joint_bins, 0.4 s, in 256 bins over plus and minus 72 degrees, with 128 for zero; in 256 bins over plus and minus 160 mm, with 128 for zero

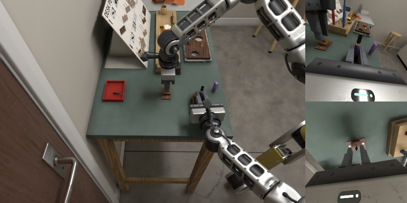R joints -27 126 -1 93 -55 61 -154, 402 -468 899, 0 0 -100, -40 -92 0, 23. L joints 72 -22 -99 55 -13 29 -95, 307 -375 908, -32 -93 -17, -95 33 0, 13. Torso joints 338. Base. Camera 660 29 1553, -22 -55 -80, -92 38 -1

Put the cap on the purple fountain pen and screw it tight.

124 129 127 128 129 124 128 54 128 128 128 128 128 128 128 2 128 128 128 128
